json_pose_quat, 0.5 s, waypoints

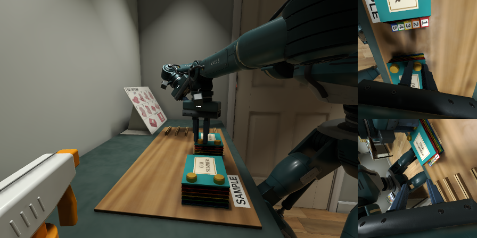R 382 -283 812, -51 59 -62, 47 -41 -78, 42. L 421 -99 716, 0 0 -100, 79 -61 0, 20. Base. Camera 578 390 887, -17 -96 -21, -98 17 0
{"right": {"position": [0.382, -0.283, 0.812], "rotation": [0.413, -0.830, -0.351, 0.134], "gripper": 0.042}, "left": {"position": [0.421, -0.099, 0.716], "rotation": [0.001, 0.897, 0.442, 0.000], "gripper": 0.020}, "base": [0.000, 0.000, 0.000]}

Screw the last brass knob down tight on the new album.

{"left": {"position": [0.421, -0.099, 0.715], "rotation": [0.001, 0.997, -0.079, 0.000], "gripper": 0.014}}
